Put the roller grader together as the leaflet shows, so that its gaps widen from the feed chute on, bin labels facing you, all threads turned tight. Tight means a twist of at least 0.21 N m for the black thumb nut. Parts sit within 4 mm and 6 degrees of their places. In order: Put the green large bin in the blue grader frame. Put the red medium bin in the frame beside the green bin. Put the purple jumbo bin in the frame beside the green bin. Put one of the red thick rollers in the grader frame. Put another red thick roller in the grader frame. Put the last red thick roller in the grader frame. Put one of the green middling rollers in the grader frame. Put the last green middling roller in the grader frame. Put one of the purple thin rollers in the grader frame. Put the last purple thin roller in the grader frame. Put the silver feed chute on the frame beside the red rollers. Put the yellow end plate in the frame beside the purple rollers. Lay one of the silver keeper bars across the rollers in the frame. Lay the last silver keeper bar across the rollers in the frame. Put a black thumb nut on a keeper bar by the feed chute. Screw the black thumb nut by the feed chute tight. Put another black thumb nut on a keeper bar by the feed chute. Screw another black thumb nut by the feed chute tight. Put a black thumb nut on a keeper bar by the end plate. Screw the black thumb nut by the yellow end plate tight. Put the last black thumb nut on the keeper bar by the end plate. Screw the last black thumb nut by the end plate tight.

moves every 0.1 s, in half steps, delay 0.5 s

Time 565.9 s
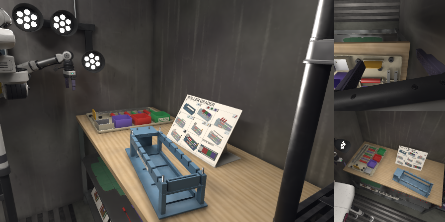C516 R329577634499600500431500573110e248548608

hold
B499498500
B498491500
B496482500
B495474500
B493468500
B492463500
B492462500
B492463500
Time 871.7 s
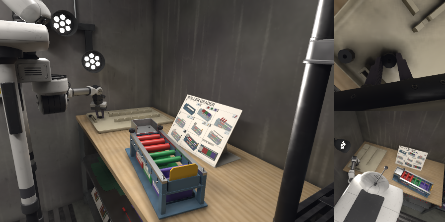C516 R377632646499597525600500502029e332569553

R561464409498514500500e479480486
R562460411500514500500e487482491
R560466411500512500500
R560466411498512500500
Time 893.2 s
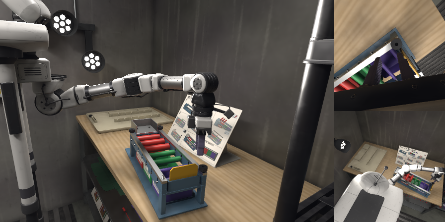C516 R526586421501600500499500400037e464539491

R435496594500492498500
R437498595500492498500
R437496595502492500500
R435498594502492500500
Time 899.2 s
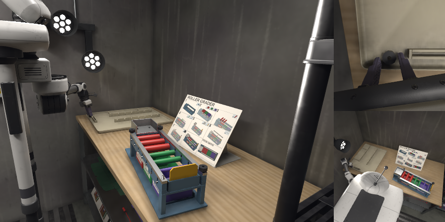C516 R355632653518597516566500425037e335574554

R500500500500500500500
hold
hold
hold
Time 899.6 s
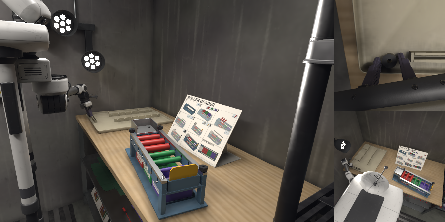C516 R355633653518597516566500425037e335574554

hold
hold
R502468500
R506440497
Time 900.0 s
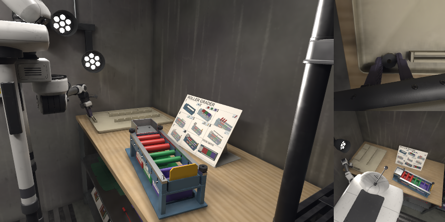C516 R355633653518597516566500425029e335574554

R522438480
R540460455
R558480433e445514461
R570490420
R576492415
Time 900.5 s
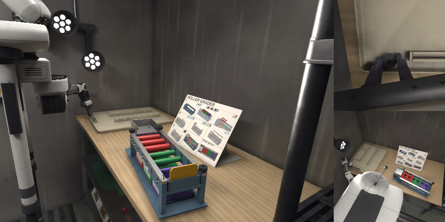C516 R356627653518597516566500425029e334571554

R576488413500502500500
R574480412
R574474412
R572470414
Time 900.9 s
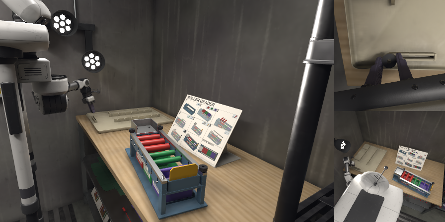C516 R367622641518597517566501425029e324572547

R572468414
R570464414e496494498
R570462414
R572462414
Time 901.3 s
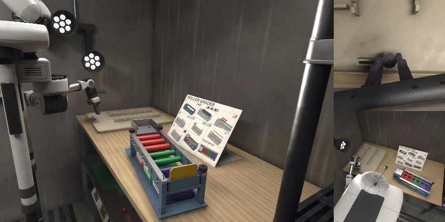C516 R382618622518597517566501425029e317573541

R572464414
R572464414
R572462414500502500500
R570464414
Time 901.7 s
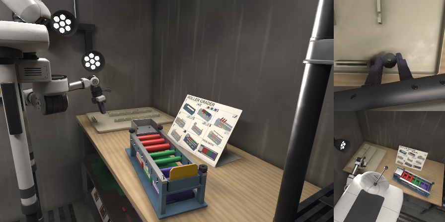C516 R397611604518597517566501425029e315571540

R570464414e537476532
R570464414e547478536
R570464414
R570466414
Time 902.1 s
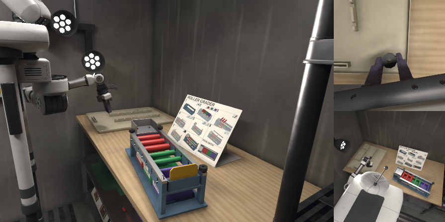C516 R411603586518597517565501424029e319566544

R570466412
R567470408498502500500
R565472406
R563476403
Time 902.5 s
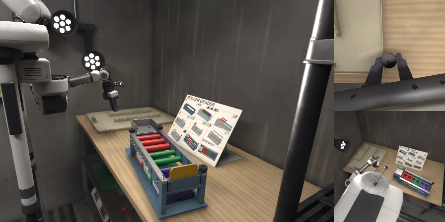C516 R426596568518597517565501424029e328561551

R561478401500502498500
R557482399e596462523
R555486399e605464518
R552490396
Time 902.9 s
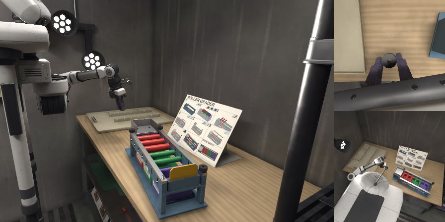C516 R440589548518597516565501424029e343552558

R550494394498502500500
R546496392
R544498392
R542500391e621464473
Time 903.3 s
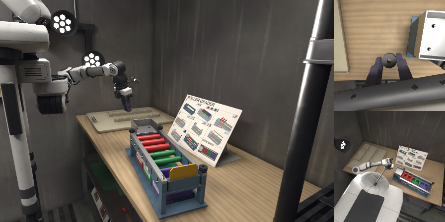C516 R452585527518597517564501424029e364543563

R542502389e624470465
R542502389498502500500
R540502389e623490449
R540502391e624510445
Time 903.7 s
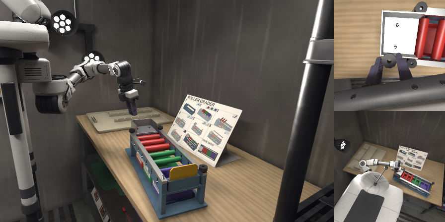C516 R461584505518597517564501423029e388533561

R540504391e617506432
R540502389e604490421
R540502389e592484414
R540502389e585488409
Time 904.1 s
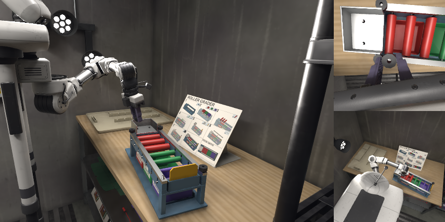C516 R470584482518597516564501423029e414527551

R540502391498502500500e574494410
R540502391e567496406
R540502391e561502401
R540502391e555506399
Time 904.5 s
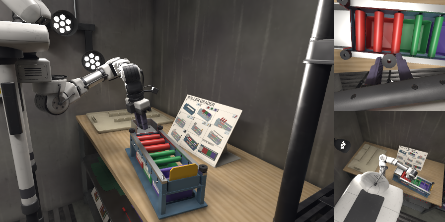C516 R478585459518597517564501423029e437527535

R540502391
R540502391
R540504391
R540504391498502500500
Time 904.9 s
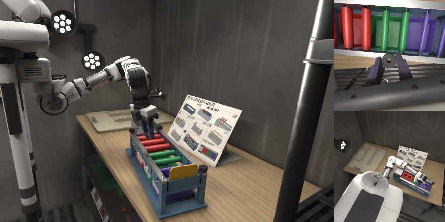C516 R486586436518597516563501422029e452526514

R537504399
R524502438
R510500479
hold
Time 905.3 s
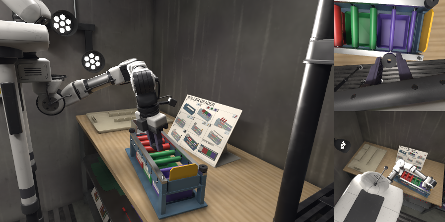C516 R495586413519597516563501423029e461528491

R502500502
R502502500
R500516500
R500530500500498500500
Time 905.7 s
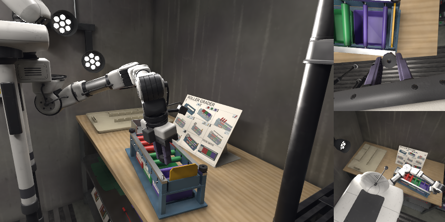C516 R500587399519597516563500422029e463530477

R500538500
R500536498500498500500
R500532500
R500526500
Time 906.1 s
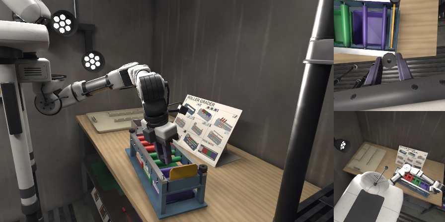C516 R500588399519597515563500422029e463530477

R500518500
R500512500
R502508500
hold
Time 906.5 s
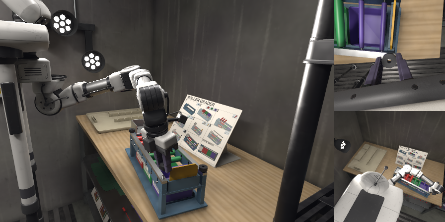C516 R500595399519597516564500423029e464534477

hold
R500500502
R498500502
R498500500
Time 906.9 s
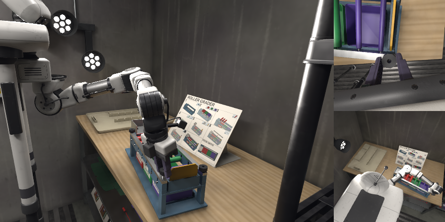C516 R500598399519597516564500423029e465535477

R498502498
R500504498
hold
hold
hold
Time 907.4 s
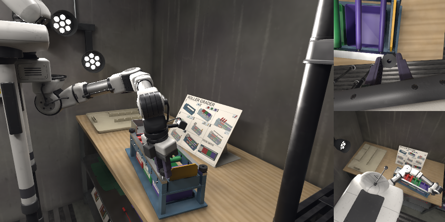C516 R500598399519597516564500423029e465535477

R498504498
R498506498
R500508498
R500512500
R500516500500502500500
R500516498500516500500
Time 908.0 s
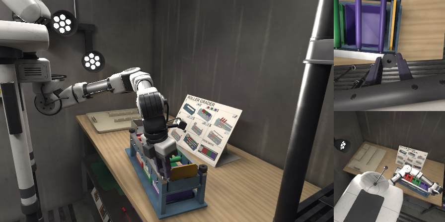C516 R500598399519597516564500423029e465535477

R500516498500532502500
R500516498500540502500
R500512500500538502500
R498504500500524502500
R498496500
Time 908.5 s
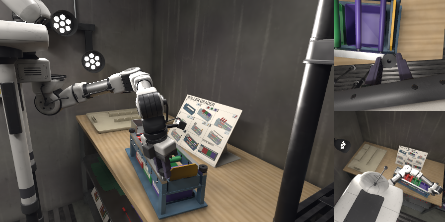C516 R500598399520597516563500422029e465535477

hold
R500496500
hold
hold
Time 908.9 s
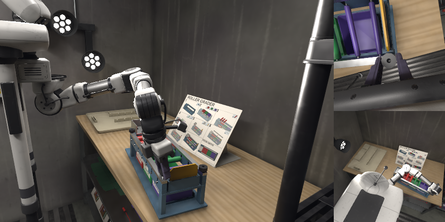C516 R500599399523597510541500409029e465535480

R500498498503490492500
R500498498510480483500
R498498498512476479500
R500498500512476481500
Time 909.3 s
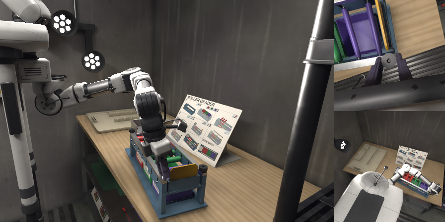C516 R500599399522597510539500408029e464535481

R500498500512476481500
R500498500512476481500
R498500498507484489500
hold
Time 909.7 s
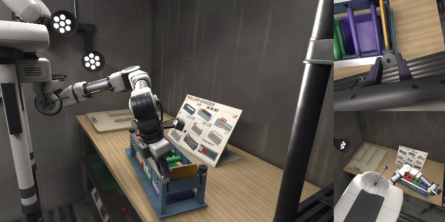C516 R500598399530594518550501413029e464533476

hold
hold
R500500500
hold
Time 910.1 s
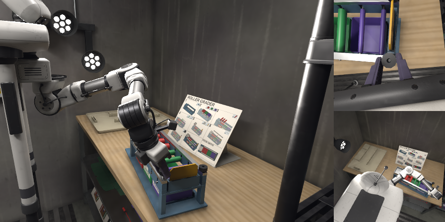C516 R500598399537588529562500422029e463530469

R500502502502500500500
hold
R500504502
hold
R500502500
hold
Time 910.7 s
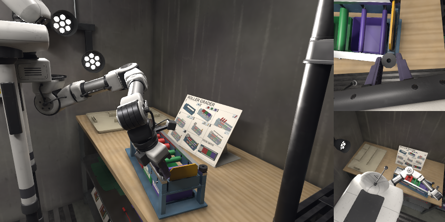C516 R500598399537588529563500422029e463531469

R500500500
hold
R500500500
hold
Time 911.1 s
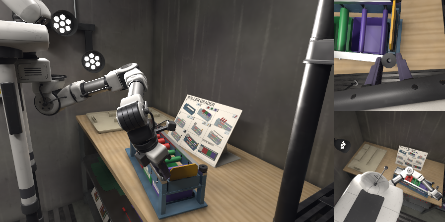C516 R500599399537588530563500422029e463531469

R500502500
R500504500
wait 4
R500504500
R500510500500502500500
R502508500500516500500
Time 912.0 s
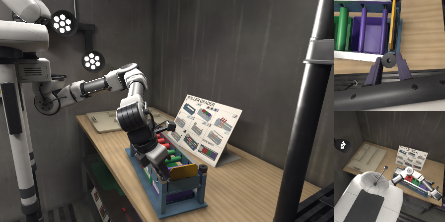C516 R499599399537588530563500422029e463531469

R502502500500532498500
R502500498498540498500
R502498498498536500500
R502492498500522500500
R502486500
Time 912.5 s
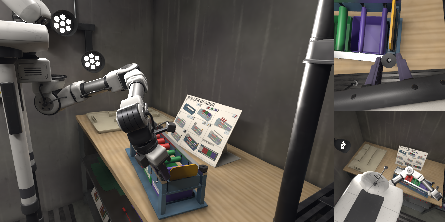C516 R499600399537588530561501421029e463531470

R502484500500502498500
hold
hold
R502492500
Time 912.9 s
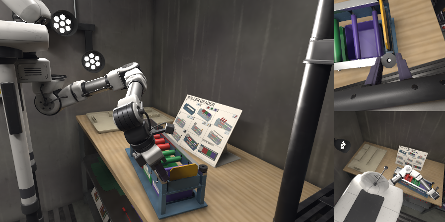C516 R499600399543588519539501408029e463530475

R502498500500500498510
R502500500500500498503
R502500500498500500500
R502500500495500512500
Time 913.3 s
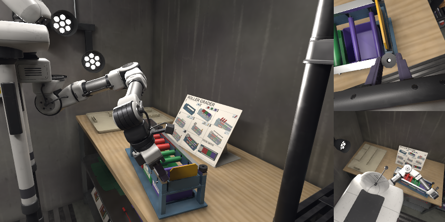C516 R499600399543588518537501407029e463530476

R500500500490500523500
R500500500487500531500
R498502500487500533500
R498502500487500531500
R498500500487500531500
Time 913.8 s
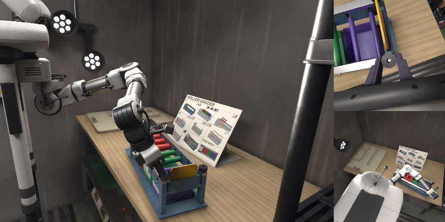C516 R500600399543589517537500407039e463531477

R498498500487500531500
R496498500487500531500
R485500491492502519500
R481500486
